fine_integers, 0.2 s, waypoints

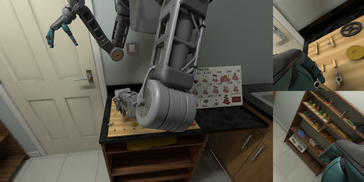R 412 -206 1342, 0 0 -100, 100 0 0, 96, tips 15 -12 123, 21 106 124, 4 106 125, -13 107 122. L 169 -19 942, 0 0 -100, -1 100 0, 10, tips 15 -35 124, 24 -59 125, 7 -61 125, -10 -40 61. Base. Camera 295 580 1465, -29 -81 -51, -94 35 -2
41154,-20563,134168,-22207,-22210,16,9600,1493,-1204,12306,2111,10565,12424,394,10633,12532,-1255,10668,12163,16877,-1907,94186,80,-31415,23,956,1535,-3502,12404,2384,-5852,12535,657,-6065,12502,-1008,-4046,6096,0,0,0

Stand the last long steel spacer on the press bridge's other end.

41154,-20559,134194,-22203,-22215,16,9600,1492,-1200,12307,2112,10562,12425,393,10631,12533,-1256,10666,12164,16877,-1907,94686,85,-31415,14,0,1560,-4529,12088,2284,-5374,12392,636,-5464,12280,-1008,-4146,5796,-3,1,0
